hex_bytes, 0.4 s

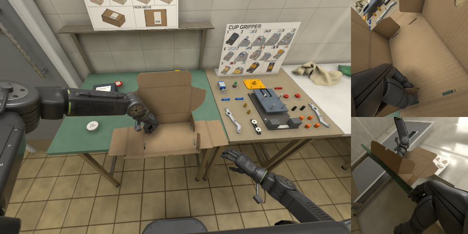R 229 625 258, -47 75 47, -53 -66 52, 62, tips 12 2 105, 17 77 106, 3 76 106, -10 77 102, -23 78 91. L -126 572 385, -33 94 -7, -86 -33 -40, 0, tips 13 -30 104, 17 -41 105, 4 -42 104, -10 -41 102, -22 -39 92. Base. Camera 1438, 0 77 64, 100 0 0

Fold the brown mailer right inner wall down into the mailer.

7668B09107FC78687F3B0800800800800800800800800800800800800800800800800800800800800800FFF800800800800800800800800800800800800800800800800800800
